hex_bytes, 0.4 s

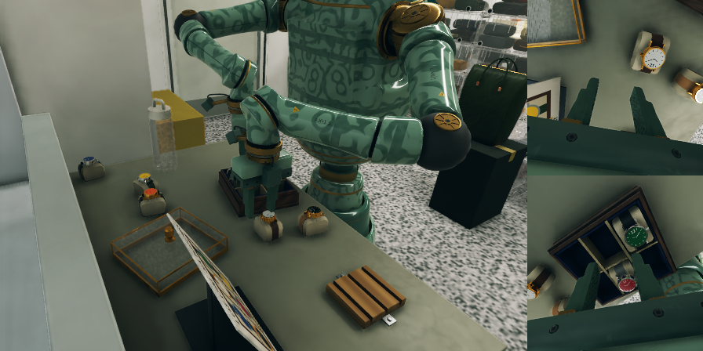R -38 418 855, 5 100 1, -6 -1 100, 41. L 7 425 618, -1 100 0, 85 1 52, 41. Base. Camera 539, 2 49 87, 100 -3 0

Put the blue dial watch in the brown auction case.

B517817D8881733CFDA16800800800800800800A15800800800
